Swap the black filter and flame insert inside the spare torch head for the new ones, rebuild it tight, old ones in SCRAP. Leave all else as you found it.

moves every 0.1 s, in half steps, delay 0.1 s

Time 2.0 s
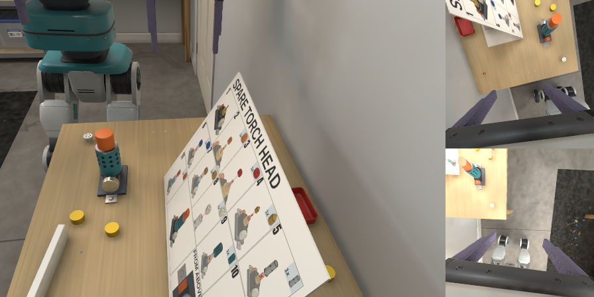C539 R375568437500600500400500493128e307514466 L481578438500600500400500493128e497516511

hold
B502500495
B507500483
B513500467
R498502496 L496502495 B520499452
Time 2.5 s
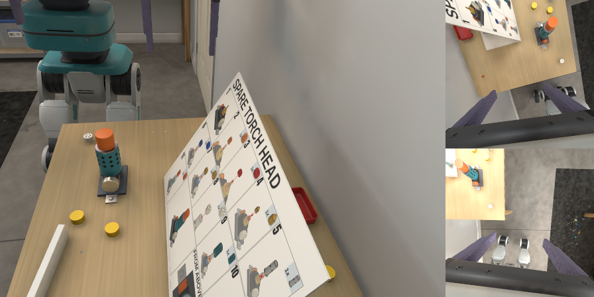C539 R373568437500600500400500495128e305514466 L479578435500600500400500495128e496516508

R497502498 B524498440
B527498434
R497500501 L498498499 B527499432
B526499435
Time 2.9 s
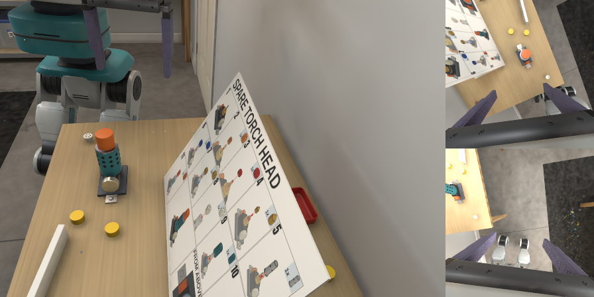C539 R354568428500600500401500512128e292514469 L458579409500600500401500512128e487516478

B523499442
B519499453
L501500502 B513499467
R502498500 L503500503 B506499484
